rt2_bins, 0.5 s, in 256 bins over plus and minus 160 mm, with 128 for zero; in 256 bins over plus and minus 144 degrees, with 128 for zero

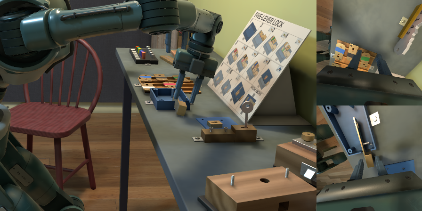R 466 -75 48, -23 3 -97, 97 -9 -23, 34. L 517 327 101, 0 0 -100, 99 15 0, 45. Base. Camera 153 -1429 438, 17 94 -29, 99 -16 5

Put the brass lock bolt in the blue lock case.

0 124 128 113 127 128 128 176 128 128 128 128 128 128 152 128 128 128
